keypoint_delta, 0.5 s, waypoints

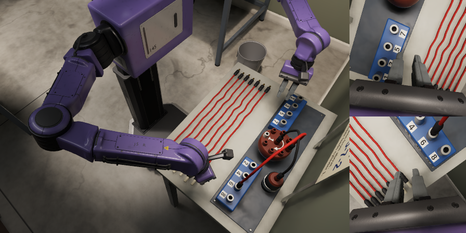R 78 748 229, 30 95 11, 35 -1 -93, 21. L 381 728 513, -15 95 -28, -88 0 47, 21. Base. Camera 867, -4 86 51, 100 4 0

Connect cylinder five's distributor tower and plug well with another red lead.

R551533561358500409387501428 L451551526588499635580499623 B500500500
